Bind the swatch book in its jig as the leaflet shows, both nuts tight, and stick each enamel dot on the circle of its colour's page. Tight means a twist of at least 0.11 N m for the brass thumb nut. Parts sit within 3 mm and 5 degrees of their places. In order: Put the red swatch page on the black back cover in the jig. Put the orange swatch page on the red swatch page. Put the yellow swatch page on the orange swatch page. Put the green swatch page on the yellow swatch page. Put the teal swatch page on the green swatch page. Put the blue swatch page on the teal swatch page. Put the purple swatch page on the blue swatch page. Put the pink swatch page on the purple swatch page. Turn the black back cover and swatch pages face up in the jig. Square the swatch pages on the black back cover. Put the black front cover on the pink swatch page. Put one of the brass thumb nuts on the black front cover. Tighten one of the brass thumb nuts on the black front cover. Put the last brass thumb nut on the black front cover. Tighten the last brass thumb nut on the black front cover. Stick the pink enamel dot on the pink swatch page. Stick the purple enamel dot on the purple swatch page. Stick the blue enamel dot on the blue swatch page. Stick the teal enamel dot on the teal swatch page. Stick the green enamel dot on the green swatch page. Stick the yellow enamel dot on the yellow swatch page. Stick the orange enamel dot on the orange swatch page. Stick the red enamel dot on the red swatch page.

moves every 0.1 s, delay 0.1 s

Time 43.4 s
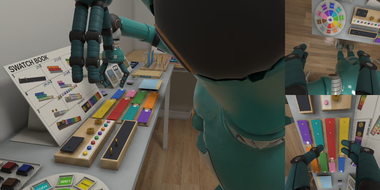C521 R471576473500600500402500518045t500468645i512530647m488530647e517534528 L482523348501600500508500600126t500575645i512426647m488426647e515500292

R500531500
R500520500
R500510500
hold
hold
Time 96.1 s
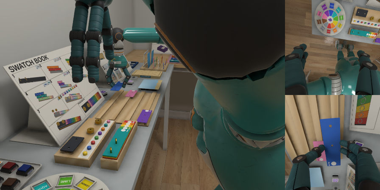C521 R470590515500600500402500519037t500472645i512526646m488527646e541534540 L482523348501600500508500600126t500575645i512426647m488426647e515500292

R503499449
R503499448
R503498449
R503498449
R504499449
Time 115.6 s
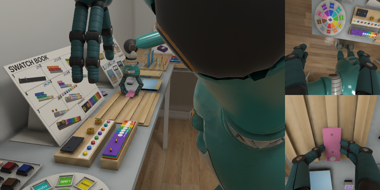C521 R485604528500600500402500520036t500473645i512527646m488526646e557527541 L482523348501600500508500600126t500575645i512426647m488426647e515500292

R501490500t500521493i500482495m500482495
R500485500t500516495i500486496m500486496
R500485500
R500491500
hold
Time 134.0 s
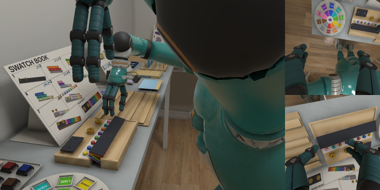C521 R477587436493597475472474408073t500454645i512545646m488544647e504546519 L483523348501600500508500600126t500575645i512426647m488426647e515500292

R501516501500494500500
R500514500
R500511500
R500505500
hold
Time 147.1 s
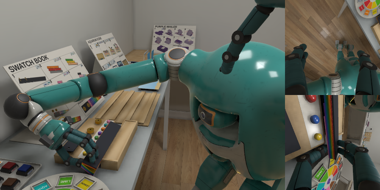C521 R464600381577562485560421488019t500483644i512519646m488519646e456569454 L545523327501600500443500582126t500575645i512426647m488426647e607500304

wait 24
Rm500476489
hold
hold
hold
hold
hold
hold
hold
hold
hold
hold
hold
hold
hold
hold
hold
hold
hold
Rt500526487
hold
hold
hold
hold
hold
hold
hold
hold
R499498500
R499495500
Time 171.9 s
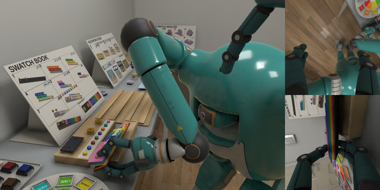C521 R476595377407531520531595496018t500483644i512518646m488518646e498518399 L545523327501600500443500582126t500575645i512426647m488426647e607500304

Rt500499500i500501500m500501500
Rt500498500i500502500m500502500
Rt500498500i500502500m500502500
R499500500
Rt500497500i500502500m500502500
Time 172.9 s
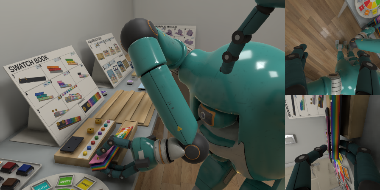C521 R476595377407531520531595496029t500478645i512524646m488523647e498518399 L545523327501600500443500582126t500575645i512426647m488426647e607500304

Ri500503500m500504500
Rt500497501m500502500
hold
Rm500499500
Ri500499500
Ri500498500
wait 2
R500501500i500498501
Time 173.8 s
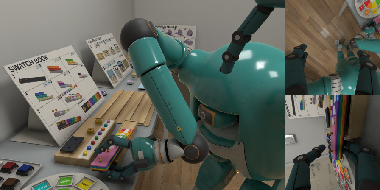C521 R475595377407531520531595496037t500473646i512528646m488527647e498518399 L545523327501600500443500582126t500575645i512426647m488426647e607500304

R500503500
R500504500i500497500
R500504500
R502502501
R503501502t500503500m500497500
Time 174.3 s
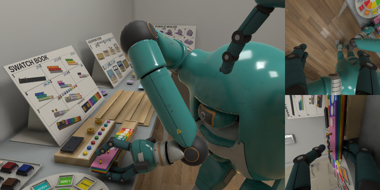C521 R475597377407531520531595496036t500473646i512526647m488527647e498519399 L545523327501600500443500582126t500575645i512426647m488426647e607500304

R502501502t500505499i500496499m500497499
R501502501t500510497i500492498m500493498
R500502500t500517494i500486496m500487496
R500501500t500521491i500482494m500483495
R500501500t500514495i500488496m500488497
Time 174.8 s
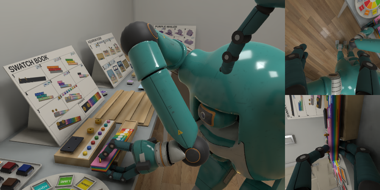C521 R476598378407531520531595496015t500485642i512518645m488518644e498520398 L545523327501600500443500582126t500575645i512426647m488426647e607500304

Rt500495503i500502501m500503502
Rt500504499i500495499m500496499
R500500500t500516493i500487496m500488496
Rt500525487i500480492m500481492
hold
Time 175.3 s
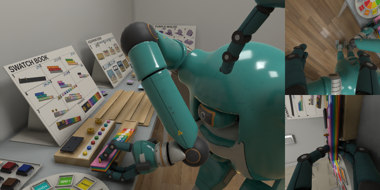C521 R476598378407531520531595496014t500486643i512517645m488517645e498520398 L545523327501600500443500582126t500575645i512426647m488426647e607500304

Rt500523488i500479492m500480492
Ri500480492m500481492
Rt500522489m500481493
Rt500521489i500481492m500482493
Ri500481493
Rt500520490i500482493m500483493
hold
Rt500519490
Rt500519491i500483494m500484494
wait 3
Rt500518491i500484494
Rm500485494
Rt500517492
Ri500485494
hold
hold
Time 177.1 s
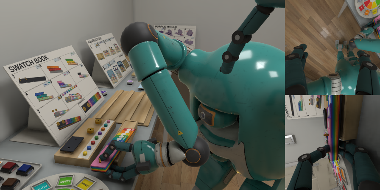C521 R476598378407531520531595496013t500486643i512517646m488516645e498520398 L545523327501600500443500582126t500575645i512426647m488426647e607500304

hold
Rm500486494
hold
hold
hold
hold
hold
hold
hold
hold
hold
hold
hold
hold
hold
hold
hold
hold
hold
hold
hold
hold
hold
hold
hold
hold
hold
Rt500515493i500487495m500487495
Rt500521489i500482492m500482492
Rt500523487i500480491m500480491
Rt500524487i500479491m500479491
hold
Rt500524487
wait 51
Ri500480492
hold
hold
R501499500500499501500
R502499500500497502500
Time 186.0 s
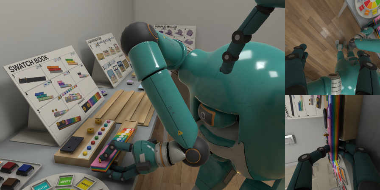C521 R476598378407531520531595496012t500487643i512517646m488516645e498520398 L545523327501600500443500582126t500575645i512426647m488426647e607500304

R502499500500497502500i500479492
R502499501500497502500
R502500501501496502500
Ri500479491
R502500500500498501500
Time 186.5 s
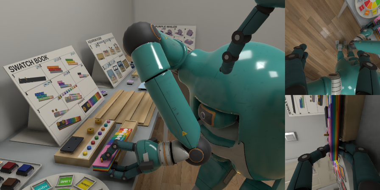C521 R477598378405527515527596499012t500487643i512517646m488516645e500520398 L545523327501600500443500582126t500575645i512426647m488426647e607500304

R501500500500498501500
hold
R500500500
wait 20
R500501500
R500502499501500500500t500518491i500484494m500484494
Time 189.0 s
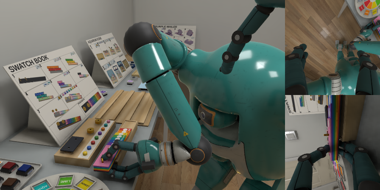C521 R478598378404526513526596499012t500487643i512517646m488516645e500520397 L545523327501600500443500582126t500575645i512426647m488426647e607500304

Rt500506497i500494498m500494498
Rt500499500i500501500m500501500
Rt500498500i500502500m500502500
Rt500498500i500502500m500502500
hold
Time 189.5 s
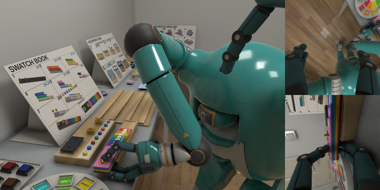C521 R478598378404526513526596500018t500484643i512519646m488519646e500521397 L545523327501600500443500582126t500575645i512426647m488426647e607500304

Rt500497500i500503500m500503500
R500499500
hold
Rt500497501i500502500
Rt500493501i500504500m500504500
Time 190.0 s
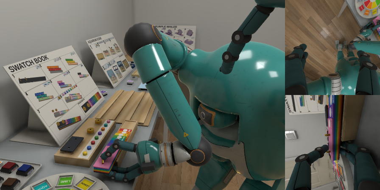C521 R478598378404526513526596500024t500481643i512522646m488522646e500521397 L545523327501600500443500582126t500575645i512426647m488426647e607500304

R500499500t500492502i500504500m500505501
Rt500493501
R500498501t500493501i500505500m500505500
R500497500m500504500
hold
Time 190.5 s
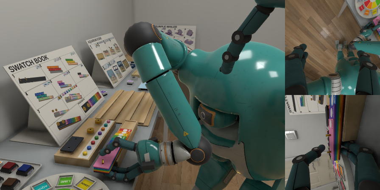C521 R478597378404526513526596500040t500471645i512528647m488528646e500520397 L545523327501600500443500582126t500575645i512426647m488426647e607500304

R500499500
hold
hold
R506500498e507498497
R511501497e514497494
R513501496e518496493
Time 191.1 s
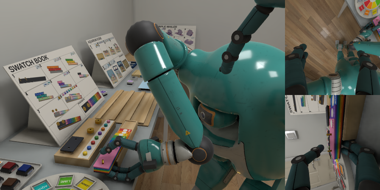C521 R479597377404526513526596500043t500469645i512530647m488529646e501519397 L545523327501600500443500582126t500575645i512426647m488426647e607500304

R514500495e516497494
R516498495500500499500e511498496
R517495495499501497500e507495499
R513488496497502491500
R508482497495503485500
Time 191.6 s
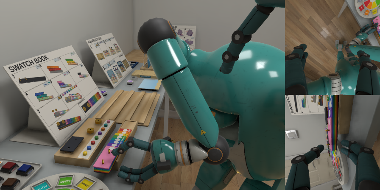C521 R488595375406530514530595499043t500469645i512530647m488530646e509518394 L545523327501600500443500582126t500575645i512426647m488426647e607500304

R506482498495504483500
R507484499495504482500t500496500i500504500m500505500
R507488498495502482500t500491500i500509500m500509500
R507492498494502482500
R507494498484511484500m500506500
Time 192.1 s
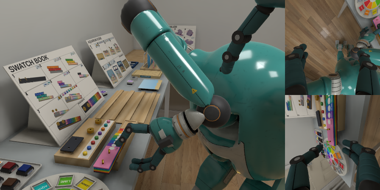C521 R492588374422561515559579488054t500464645i512535647m488535647e498506406 L545523327500600500443500582126t500575645i512426647m488426647e607500304

R507495498474522487500e482491522
R508496498471529487500
R509496498472531487500e474505521
R509496498474534487500e473509520
R508496498477535486500e479505520
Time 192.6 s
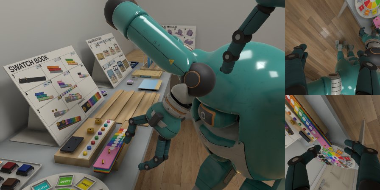C521 R498585373448585510556542429061t500460645i512539647m488539647e485504418 L546523327500600500443500582126t500575645i512426647m488426647e607500304

R508496497480536485500e483502521
R508497498482536485500e485502520
R509497498485537484500e485503520
R509497498487538483500e486504519
R508497498490539484500e488505517
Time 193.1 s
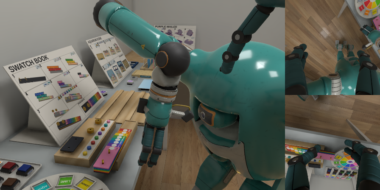C521 R503584372478597505505506400061t500460645i512539647m488539647e475506428 L545523327500600500443500582126t500575645i512426647m488426647e607500304

R507497498493540485500e490503516
R504498499496539491500
R501500500498539497500
R500500500499540500500
R500500500500537500500e507489500
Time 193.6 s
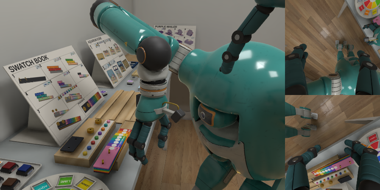C521 R506583371500600500430500429061t500460645i512539647m488539647e472506435 L545523327501600500443500582126t500575645i512426647m488426647e607500304

R500500500500523500500
hold
hold
hold
B501501497
B502503488
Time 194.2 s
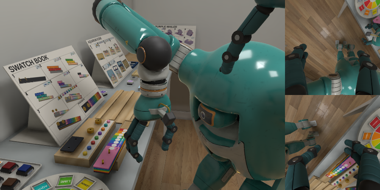C521 R506583371500600500413500452061t500460645i512539647m488539647e474503435 L545523327501600500443500582126t500575645i512426647m488426647e607500304

B503506477
B504510465
B506513454
B508515444
B509517436
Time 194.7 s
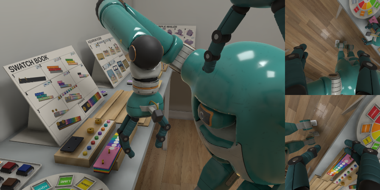C521 R501583375500600500408500461061t500460645i512539647m488539647e475503442 L536523327501600500452500588126t500575645i512426647m488426647e594500298

B510519430
B510519427
B511520425
B511520425
B510519427
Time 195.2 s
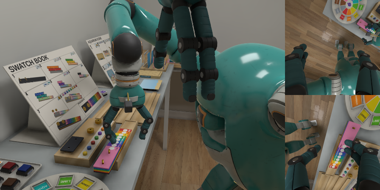C521 R490583388500600500401500487061t500460645i512539647m488539647e483503460 L510523333501600500477500597126t500575645i512426647m488426647e559500290

B509518433
B508516439
B507514447
B506512457
B505509467
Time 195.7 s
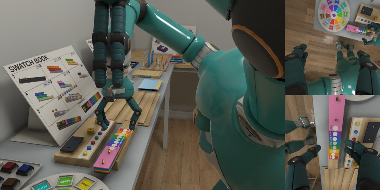C521 R483583402500600500400500510061t500460645i512539647m488539647e494503474 L490523343501600500500500600126t500575645i512426647m488426647e525500290

B503505479
B501502491
hold
hold
hold
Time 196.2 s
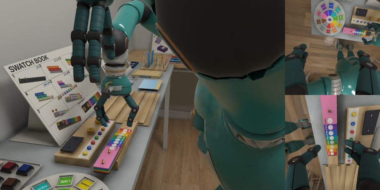C521 R481583408500600500402500519061t500460645i512539647m488539647e497503478 L483523349501600500509500600126t500575645i512426647m488426647e515500292

hold
R500506499t500502500i500497500m500497500
R500513498t500503500
R501520497t500502500
R501524497500500499500t500504500i500497500m500497500
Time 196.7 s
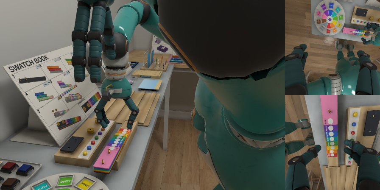C521 R481586407500600500402500519058t500462645i512537647m488537647e496504477 L483523349500600500509500600126t500575645i512426647m488426647e515500292

R500522498t500501500i500499500m500499500
R499518499
R500513500t500499500
R500509500
R500504500
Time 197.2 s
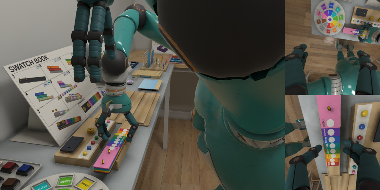C521 R481596406501600500402501519055t500464645i512535647m488536647e493509474 L483523349500600500509500600126t500575645i512426647m488426647e515500292

hold
hold
Rt500504500i500496500m500496500
Rt500503500i500498500m500498500
Rt500507499i500495499m500495499
Rt500501500i500499500m500499500
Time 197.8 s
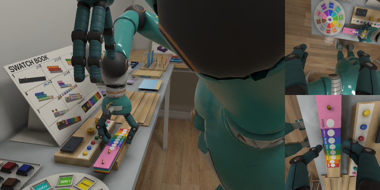C521 R482597406501600500402501519051t500466646i512533647m488534647e492510474 L483523349500600500509500600126t500575645i512426647m488426647e515500292

Rt500505499i500496499m500496499
Rt500499500i500499500m500499500
Rt500503500i500497500m500497500
Rt500501500i500499500m500499500
Rt500505499i500497500m500497500
Rt500505499i500497500m500497500
Rt500505500i500497500m500496500
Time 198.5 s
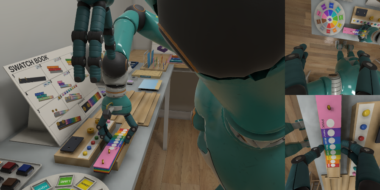C521 R482597406501600500402501519040t500471645i512529646m488529646e492510474 L483523349500600500509500600126t500575645i512426647m488426647e515500292

Rt500506499i500496499m500496499
Rt500507499i500495499m500494499
Rt500508498i500493499
Rt500509498m500493499
Rt500508498m500494499
Rt500506498i500495499m500495499
Rt500505499i500496499m500496499
R501500504t500504500i500497500m500497500
R502500507e503496506
R502501509t500504499e504495507
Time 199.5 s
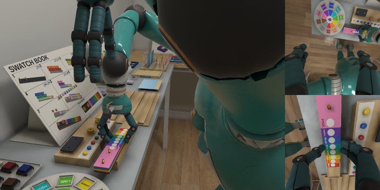C521 R482597407501600500402501519038t500472645i512528647m488528646e493510475 L483523349500600500509500600126t500575645i512426647m488426647e515500292

R502501509t500503499i500498499m500498499e503498508
R502501509t500502499
R502501509i500499500m500499500
R502501509i500498500
R502500509t500505499i500496500m500496500
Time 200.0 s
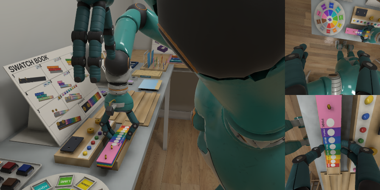C521 R483597412501600500402501519039t500472645i512528647m488529646e494509479 L483523349500600500509500600126t500575645i512426647m488426647e515500292

R502500509t500506499i500495499m500495499
R502501509
R502501509t500504499i500497499m500496499
R503500509m500498499
R502500509t500503500i500498500m500498500
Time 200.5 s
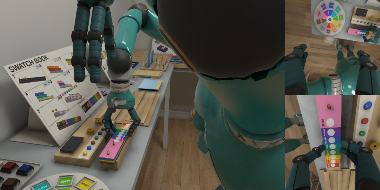C521 R484597417501600500402501519038t500472645i512528646m488528646e496509484 L483523349500600500509500600126t500575645i512426647m488426647e515500292

R501501507
R501501504
Rt500503499
Rt500502499
Ri500498500m500498500
R500500501t500501500i500499500m500499500
R501500502t500502500m500498500
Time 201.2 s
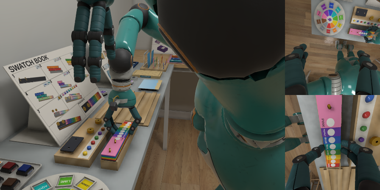C521 R484597420501600500402501519039t500472645i512528647m488528647e497509487 L483523349500600500509500600126t500575645i512426647m488426647e515500292

R501501503i500498499
R501501504
R501501504
R501500503i500499500
R501500503
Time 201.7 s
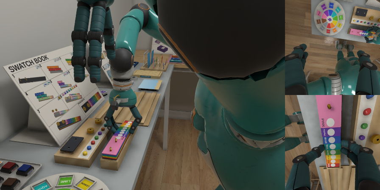C521 R485597421501600500402501519039t500472645i512528646m488528647e497509489 L483523349500600500509500600126t500575645i512426647m488426647e515500292

R501501502
Ri500498500
hold
Rm500499500
Rt500501500i500499500
hold
Rt500499500i500501500m500501500
Rt500498500i500502500m500502500
Rt500496500i500504500m500504500
Rt500495500i500505500m500505500
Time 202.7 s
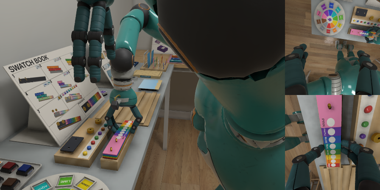C521 R485598422501600500402501519042t500470646i512530647m488530647e497509489 L483523349500600500509500600126t500575645i512426647m488426647e515500292

Rt500492500i500507500m500507500
hold
hold
hold
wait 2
R500492500
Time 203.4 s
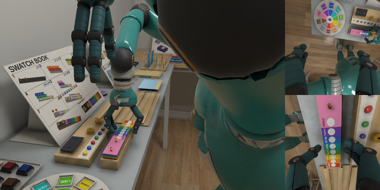C521 R485598422501600500402501519058t500462646i512537647m488537647e497509489 L483523349500600500509500600126t500575645i512426647m488426647e515500292

R500483500e507490502
R500477500e509487503
R498476498500500500500
R484482490
R469491482t500504500i500496500m500495500
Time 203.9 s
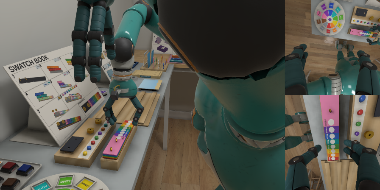C521 R485588422500600500402500519058t500462646i512537647m488537647e500504490 L483523349500600500509500600126t500575645i512426647m488426647e515500292

R460498477t500505500i500495500
R457501475t500505500i500495500m500494500e484510469
R457502475t500504499m500497499e485511466
R457503475t500510498i500492498m500492498e485515465
R459507479t500503499i500497499m500497499e486519469
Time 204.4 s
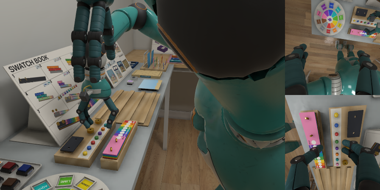C521 R464587409501600500402501519047t500467645i512532647m488531647e493509475 L483523349500600500509500600126t500575645i512426647m488426647e515500292

R463510485t500499500i500500501m500501500e489519474
R473511493t500496501i500502501m500503501e493515484
R484510500e496510494
R492506502e498505499
R498502501500499501500
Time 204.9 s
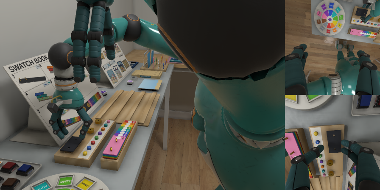C521 R447592402501600500402501519044t500469645i512530647m488530647e488518463 L483523349500600500509500600126t500575645i512426647m488426647e515500292

hold
hold
R499504500
R499510501500498500500
R500514501
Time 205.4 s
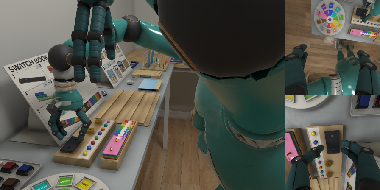C521 R447593402500600500402500518044t500469645i512530647m488530647e488519463 L483523349500600500509500600126t500575645i512426647m488426647e515500292

R500514500
R500512500
R500508500
R500504500
R500502500500499500500i500501500
